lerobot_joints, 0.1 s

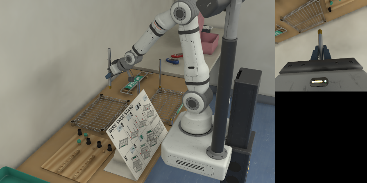R joints 8 6 135 7 -9 5, 564 -70 382, 73 -11 -67, 27 95 14, 15. Torso joints 592. Base. Camera -252 1253 1196, 38 -77 -51, -91 -42 -3
{"j1.pos": 7.5, "j2.pos": 6.0, "j3.pos": 134.8, "j4.pos": 6.5, "j5.pos": -8.7, "j6.pos": 5.0, "grip.pos": 14, "t1.pos": 591.7, "forward.pos": 0.0, "left.pos": 0.0, "turn_left.pos": 0.0}

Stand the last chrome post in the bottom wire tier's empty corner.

{"j1.pos": 7.5, "j2.pos": 5.9, "j3.pos": 135.0, "j4.pos": 6.4, "j5.pos": -8.7, "j6.pos": 5.1, "grip.pos": 0, "t1.pos": 591.8, "forward.pos": -36.2, "left.pos": 1.6, "turn_left.pos": -1.2}
